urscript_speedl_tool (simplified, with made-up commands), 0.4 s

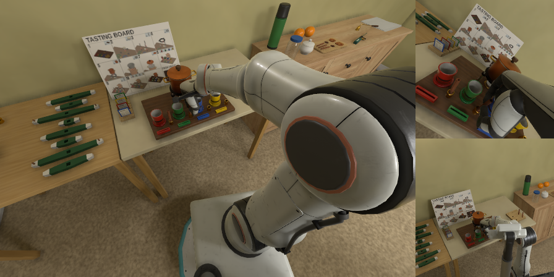R -79 547 552, -4 100 5, -44 -6 90, 0, tips 25 51 154, 26 80 156, 9 64 89, -15 61 79, -31 59 72. Base. Camera 614, 0 82 57, 100 0 0

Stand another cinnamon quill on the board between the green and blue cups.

speedl(in_tool([0.001, -0.001, 0.007, 0.00, 0.00, 0.00]), a=5)
rq_move(255)
set_thumb([0.000, 0.000, 0.000])
set_index([0.000, 0.000, 0.000])
set_middle([0.000, 0.000, 0.000])
set_ring([0.000, 0.000, 0.000])
set_little([0.000, 0.000, 0.000])
set_base([0.000, 0.000, 0.000])
